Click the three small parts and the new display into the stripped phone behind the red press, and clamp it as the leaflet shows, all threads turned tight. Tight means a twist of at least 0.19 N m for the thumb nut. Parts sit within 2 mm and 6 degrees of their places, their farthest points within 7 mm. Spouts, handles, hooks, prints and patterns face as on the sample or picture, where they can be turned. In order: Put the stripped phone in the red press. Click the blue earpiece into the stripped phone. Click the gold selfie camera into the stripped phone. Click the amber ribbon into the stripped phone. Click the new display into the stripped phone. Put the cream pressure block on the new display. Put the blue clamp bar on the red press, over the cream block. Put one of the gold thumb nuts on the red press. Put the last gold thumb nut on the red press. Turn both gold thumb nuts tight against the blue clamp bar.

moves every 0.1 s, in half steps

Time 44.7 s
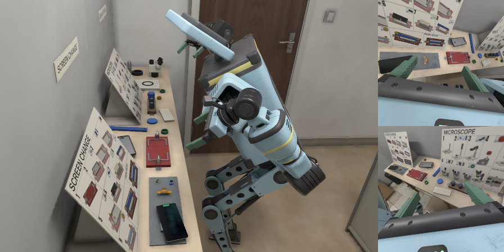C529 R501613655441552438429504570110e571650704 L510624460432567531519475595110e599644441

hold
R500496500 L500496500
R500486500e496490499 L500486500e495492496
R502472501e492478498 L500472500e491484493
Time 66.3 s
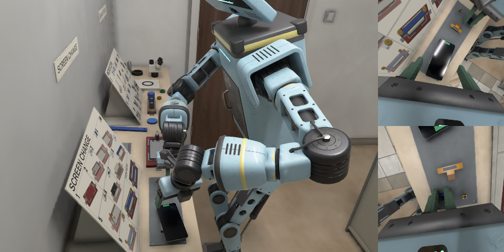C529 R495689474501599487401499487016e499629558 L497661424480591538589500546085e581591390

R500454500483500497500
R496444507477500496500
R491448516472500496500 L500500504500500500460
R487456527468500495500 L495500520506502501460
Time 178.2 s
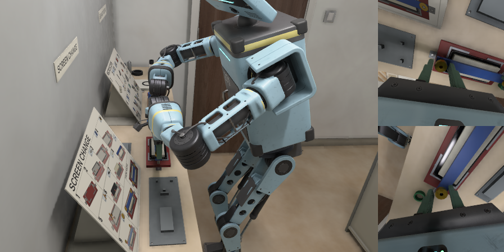C529 R474679556500600501447501415037e484609630 L479676507499600499472500596037e509621435

R501500498500390500500 L500500500500390500500
R501500498500388500500 L500500500500390500500e514526508
R500498500500388500500e487470495 L500500500500390500500
R500498500500420500500 L500500500500420500500
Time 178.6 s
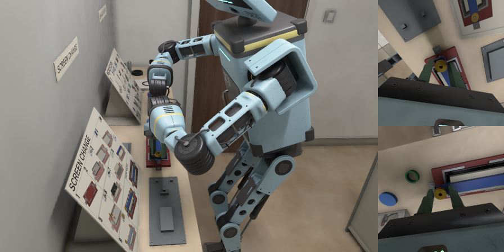C529 R474679556500600501527501404037e481604630 L479676507500600500410500544037e513627437

R500500500500464500500 L500502500500464500500
L500500500500492500500
hold
R500500500500500500483 L500500500500500500483
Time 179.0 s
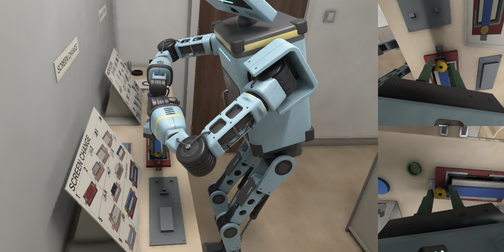C529 R474679556500600500542500409037e481603629 L479676507500600500404500529037e514628438

hold
hold
hold
hold
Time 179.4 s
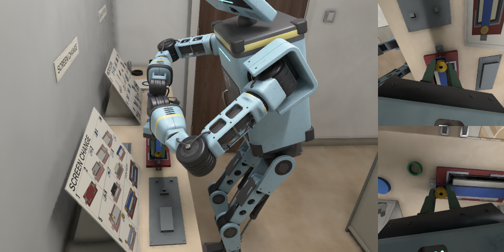C529 R474679556500600501543501409027e481603629 L479676507500600500404500528027e514628438

R502500497500530500492 L500500500500530500492
R502500497498574499500 L500500500500574500500
R502500497498602499500 L500500500500602500500
R502500497498610499500 L500500500498610499500
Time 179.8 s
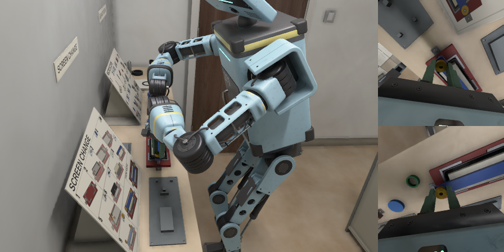C529 R474679556500600501488501401027e482606630 L479676507500600500435500576027e511625436

R501500498498612499500 L502500501498610499500
R501500498498612499500 L502500501500610500500
R501500498497612501500 L502500501500610500500
R500500500497610501500 L502500501498610499500
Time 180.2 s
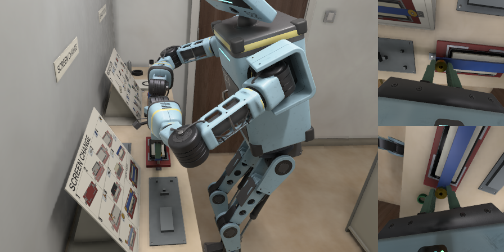C529 R474679556500600501424501435027e485611630 L479676507499600499502501600027e508618435

R500500500497610501500 L502500501500612500500e481466496
R502500501499610502500e511520502 L501500498500610500500
R502500501499610502500 L501500498498610499500
R502500501499610502500 L501500498498610499500
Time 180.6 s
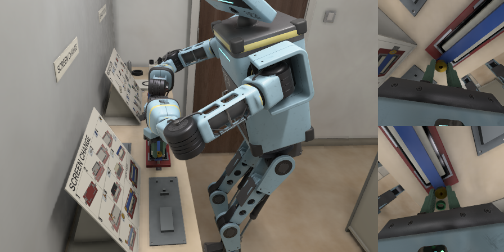C529 R474679556500600501402500522027e488616631 L479676507499600499582501557027e504611434

R502500501500612500500 L500500500500610500500
R502500501500612500500 L500500500500610500500
R503500502500610500500 L500500500500610500500
R503500502500610500500 L500500500500610500500
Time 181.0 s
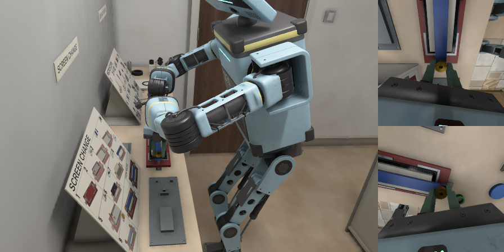C529 R474679556500600501452499587027e491623630 L479676507499600500598501478027e502606434

R503500502500612500500 L500500500500612500500e488470505
R503500502500610500500 L500500500500610500500
R503500502500610500500 L500500500500610500500
R503500502498610499500 L500500500500612500500
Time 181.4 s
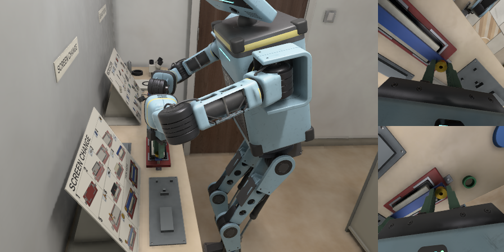C529 R474679556500600501532499595027e496629629 L479676507499600500549500413027e500600435

R503500502498610499500 L500500500500610500500
R502500501500610500510 L500500500500610500510
R501500503500582500500e516520493 L500500500500580500500
R502500501498538499500 L500500500500536500500
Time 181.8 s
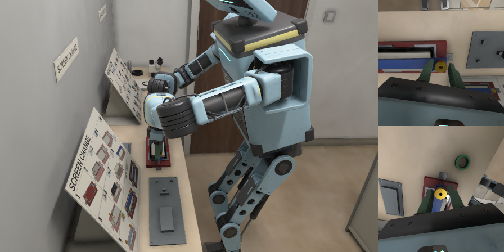C529 R474679556500600501584499554037e500635627 L479676507499600500484500401037e498597436

R500500500 L499500502
R500500500500498500500
R501500498502470501500e481476510 L500500500500472500500
R501500498500426500500 L500500500500426500500
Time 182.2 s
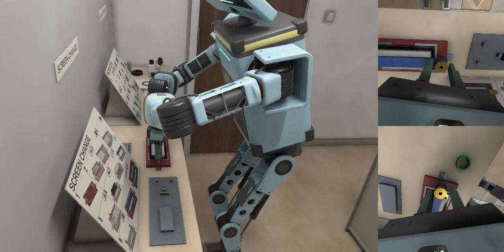C529 R475679556500600501580499560037e499633627 L479676507499600500491500400037e498597436

R498500499500398500500e470458515 L500500500500398500500e505514496
R500500500500390500500 L501500498500390500500
R500498500500390500500 L500500500500390500500
R501500498500390500500 L500500500500392500500
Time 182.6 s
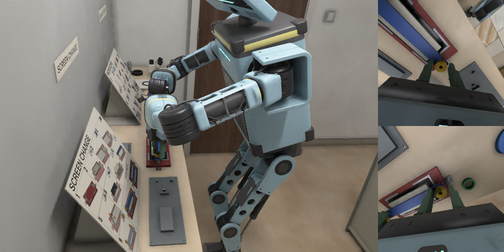C529 R474679556500600501502499600037e493625630 L479676507499600500573500431037e500601435

R500500500502388501500 L500500500500390500500
R500500500502390501500 L500500500499390502500
R500500500501392498500 L500502500499390502500
R500500500501390498500 L500500500500390500500
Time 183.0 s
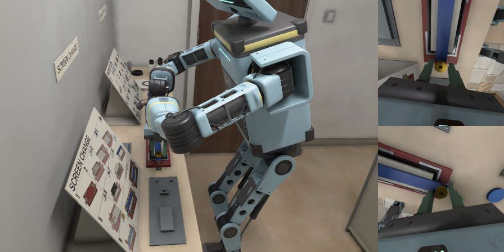C529 R474679556500600501428499569037e490620630 L479676507499600499600501507037e502607435

R500500500500390500500 L498500499500390500500
R501500498500392500500 L500500500500392500500e510520499
R501500498500394500500 L500500500500394500500
R501498498500392500500 L501500498499392502500
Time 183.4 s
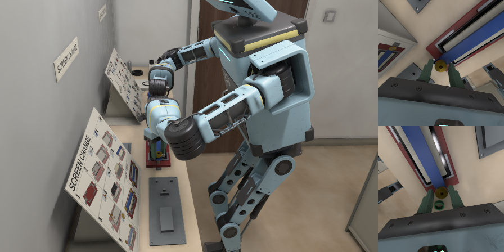C529 R474679556500600501400500494037e487614631 L479676507500600499562501578037e504612435

R500500500500392500500 L501502498499392502500
R500500500500390500500 L500500500500390500500
R500500500501390498500 L500500500500390500500
R500500500503390499500 L499500502499392502500
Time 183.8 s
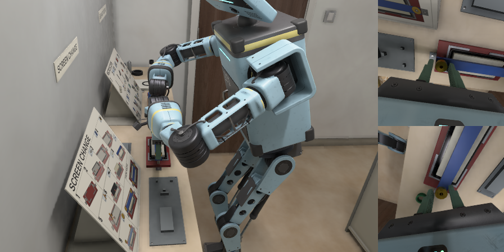C529 R474679556500600501437501423037e484609630 L479676507500600499485501599037e508619435

R501500498502390501500 L500500500499390502500
R501500498500390500500 L500500500502388501500
R500500500500390500500 L500500500502390501500e515528506
R500500500500388500500 L500500500500390500500
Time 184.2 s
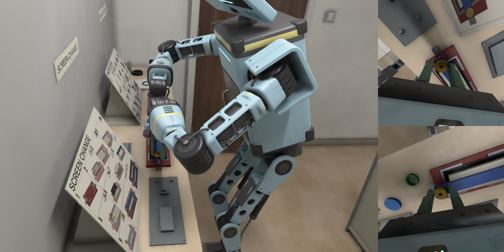C529 R474679556500600501515501401037e482604630 L479676507500600500416500555037e512625436

R500500500501414498500 L499500502500416500500
R500498500501460498500 L502500501500460500500
R500500500500490500500 L500502500
hold
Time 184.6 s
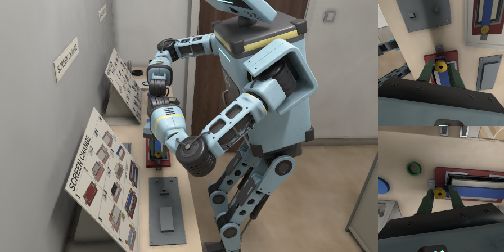C529 R474679556500600501543501410037e481602629 L479676507500600500404500529037e514629438

L500500500500500500500
hold
hold
R500500500500500500483 L500500500500500500483
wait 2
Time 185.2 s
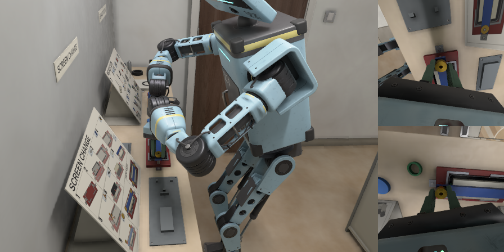C529 R474679556500600501543501410028e481602629 L479676507500600500404500529028e513629438

hold
R502500497500526500500 L500500500500526500500
R502500497500570500490 L500500500500570500500
R502500497498600499500 L500500500500600500490
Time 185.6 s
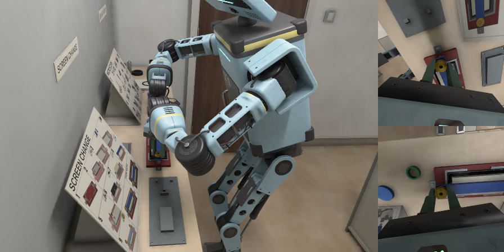C529 R474679556500600501520501402028e481604629 L479676507500600500414500551027e512627437

R502500497498610499500 L500500500498608499500
R501500498497610501500e510518503 L500500500498610499500
R501500498497610501500 L500500500498610499500
R501500498497612501500 L500500500498610499500
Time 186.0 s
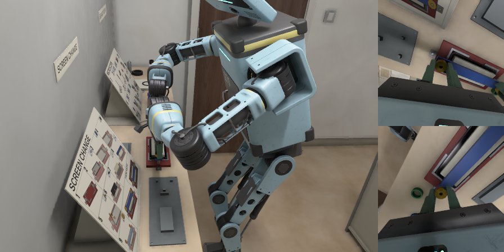C529 R474679556500600501451501413028e483608630 L479676507500600500469500595027e508620435

R501500498497612501500 L500500500498610499500e481466496
R500500500499610502500 L500500500498610499500
R502500501499612502500 L500500500498610499500
R502500501499610502500 L500500500498610499500
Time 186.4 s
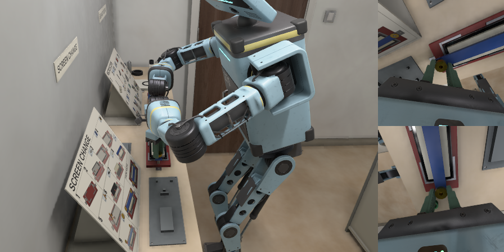C529 R474679556501600501401501489028e486614630 L479676507499600499558501581027e505613434

R502500501499612502500 L500500500500612500500
R502500501499610502500 L500500500500610500500
R502500501499610502500 L500500500500610500500e486470501
R502500501499610502500 L500500500500608500500
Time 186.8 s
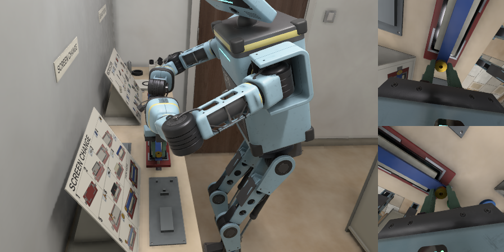C529 R474679556501600501425500566028e490620630 L479677507499600499599501511027e502607434

R503500502499612502500 L500500500500610500500
R503500502500610500500e515522497 L502500501500610500500
R503500502500612500500 L502500501500612500500
R503500502500612500500 L502500501500610500500
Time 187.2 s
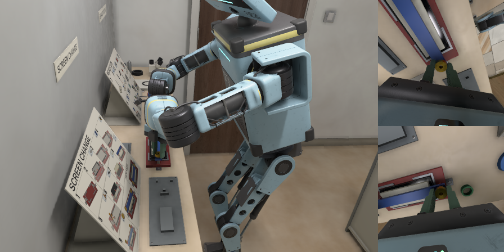C529 R474679556500600501499499600028e493626630 L479677507499600500575500434027e500602435

R503500502498610499500 L502500501500610500500
R502500501498610499500 L502500501500610500500e490472506
R502500501498610499500 L502500501500612500500
R502500501498586499510 L502500501500586500510
